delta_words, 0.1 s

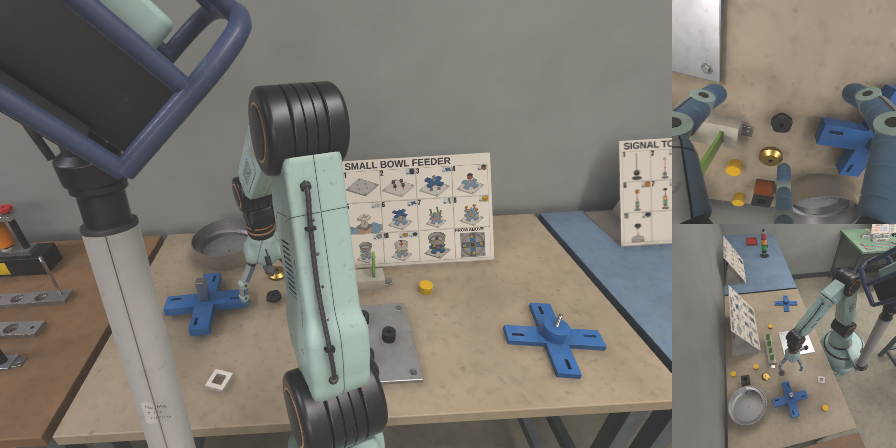R -183 618 704, -1 100 2, -97 -1 23, 124, tips 0 -70 147, 61 35 147, -60 34 147. Base. Camera 718, -3 54 84, 100 5 0

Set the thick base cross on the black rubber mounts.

R left 8 up 2 away 3 ccw 3 open 1t500500500i500500500m500500500 B500500500
